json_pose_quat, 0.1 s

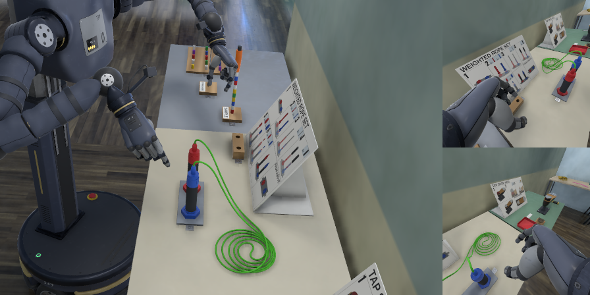R 511 -321 292, 38 33 -87, 66 -76 0, 39, tips 15 9 125, 15 84 126, 6 44 75, -10 40 66, -22 39 60. L 481 181 243, -8 -47 -88, -98 17 -1, 32, tips 14 -14 124, 15 -79 126, 6 -43 74, -10 -40 66, -22 -39 60. Base. Camera 930 -1209 1024, -23 78 -58, 93 34 9
{"right": {"position": [0.511, -0.321, 0.292], "rotation": [0.091, -0.905, -0.338, -0.242], "gripper": 0.039, "thumb": [0.015, 0.009, 0.125], "index": [0.015, 0.084, 0.126], "middle": [0.006, 0.044, 0.075], "ring": [-0.010, 0.040, 0.066], "little": [-0.022, 0.039, 0.060]}, "left": {"position": [0.481, 0.181, 0.243], "rotation": [0.185, 0.623, -0.743, 0.159], "gripper": 0.032, "thumb": [0.014, -0.014, 0.124], "index": [0.015, -0.079, 0.126], "middle": [0.006, -0.043, 0.074], "ring": [-0.010, -0.040, 0.066], "little": [-0.022, -0.039, 0.060]}, "base": [0.000, 0.000, 0.000]}

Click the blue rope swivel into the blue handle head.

{"right": {"position": [0.503, -0.356, 0.302], "little": [-0.021, 0.039, 0.060]}, "left": {"thumb": [0.015, -0.014, 0.124], "ring": [-0.010, -0.041, 0.066], "little": [-0.021, -0.039, 0.060]}}
